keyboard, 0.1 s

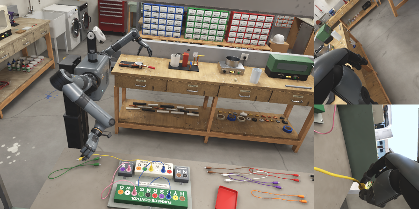R -338 1000 998, -63 71 -31, 24 -21 -95, 1, tips 16 35 123, 25 60 125, 6 45 63, -14 43 56. L -56 825 2185, 0 100 0, -100 0 8, 96, tips 17 13 122, 29 -106 123, 6 -107 125, -18 -107 121. Base. Camera 1185, 4 53 85, 100 -8 0

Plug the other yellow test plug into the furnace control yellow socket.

R> x1 B 8 0 0.0
